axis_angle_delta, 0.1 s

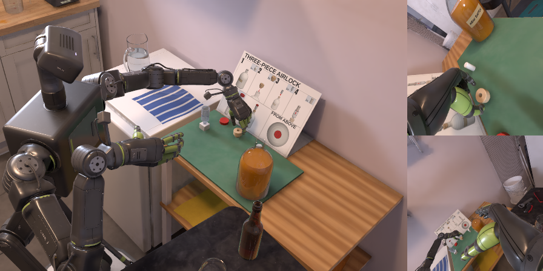R 366 -58 496, -7 95 -32, 100 7 -1, 96, tips 15 -12 123, 21 106 124, 4 106 125, -13 107 122, -28 104 102. L 486 563 61, 12 12 -99, -76 65 -1, 33, tips 15 -14 124, 15 -81 125, 6 -44 74, -10 -40 66, -21 -39 60. Base. Camera 695 -887 1266, -18 73 -66, 96 29 5

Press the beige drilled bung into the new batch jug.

right position: 0.0 0.0 0.0; rotation: 0.66 -0.75 -0.01 0.1
left position: 0.0 0.0 -1.5; rotation: 0.82 -0.57 -0.01 0.1; gripper: 2.3; thumb: 0.0 -0.2 0.0; index: 0.0 0.5 0.0; middle: 0.0 0.0 -0.1; ring: 0.0 0.0 -0.1; little: 0.1 0.0 0.0
